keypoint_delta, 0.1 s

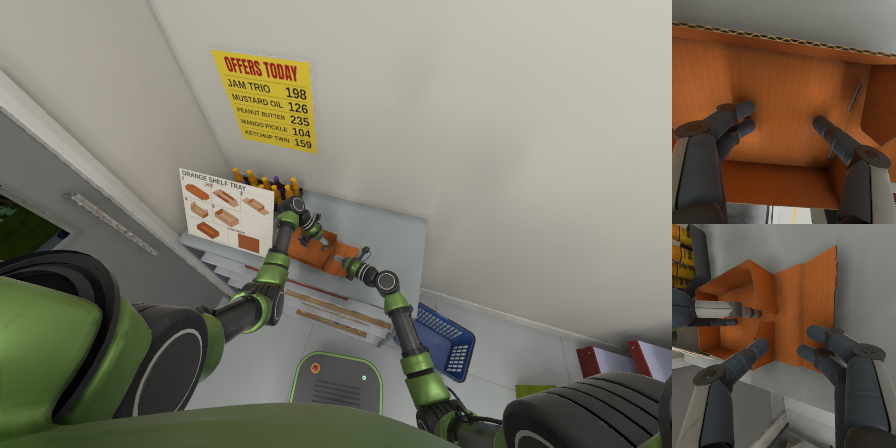R 22 800 386, -37 75 55, 78 57 -25, 36, tips 0 -26 146, 12 33 147, -12 22 147. L -93 843 484, 0 100 0, 93 0 -37, 63, tips 0 41 145, 12 -39 147, -12 -40 147. Base. Camera 862, 0 82 58, 100 0 0

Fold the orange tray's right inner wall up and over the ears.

R478501511537535482529509483t500506500i500494500m500495500 L502497498501502500492499503t500500500i500501500 B500500500
